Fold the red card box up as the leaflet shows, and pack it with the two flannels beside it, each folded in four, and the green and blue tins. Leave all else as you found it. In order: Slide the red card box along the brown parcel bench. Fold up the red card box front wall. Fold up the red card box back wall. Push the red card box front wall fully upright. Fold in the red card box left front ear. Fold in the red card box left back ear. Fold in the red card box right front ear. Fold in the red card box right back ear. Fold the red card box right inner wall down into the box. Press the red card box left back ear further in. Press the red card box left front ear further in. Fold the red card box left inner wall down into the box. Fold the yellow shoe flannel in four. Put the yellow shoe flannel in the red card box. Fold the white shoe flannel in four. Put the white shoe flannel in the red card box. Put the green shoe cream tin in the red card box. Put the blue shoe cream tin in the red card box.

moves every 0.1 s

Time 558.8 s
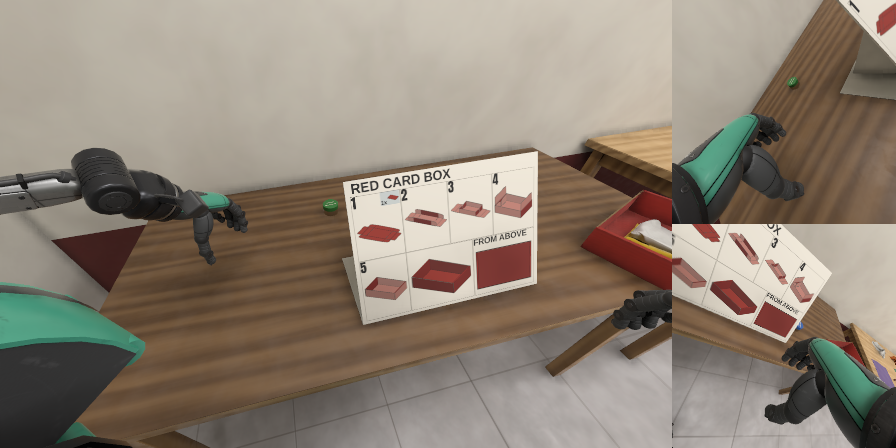C540 R593584282500600500509500600072t515503624i521590625m504591625r488591621l472592608e604580187 L441584338500600500466500406077t515499624i521408625m504408625r488407622l473410609e377516254 E525535

L505501529
L507503538
L509503541
L511504543
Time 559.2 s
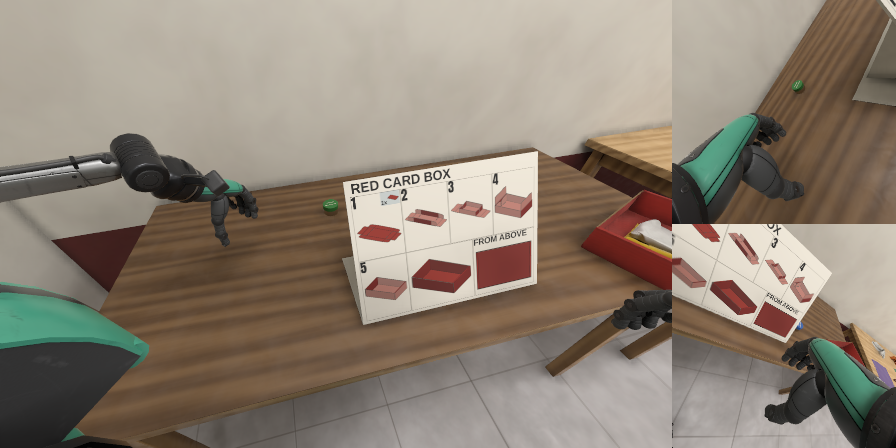C540 R593584282500600500509500600072t515503624i521590625m504591625r488591621l472592608e604580187 L444585353500600500465500406077t515499624i521408625m504408625r488407622l473410609e378523269 E525535

L513506544
L516507545
L519509546
L523510545
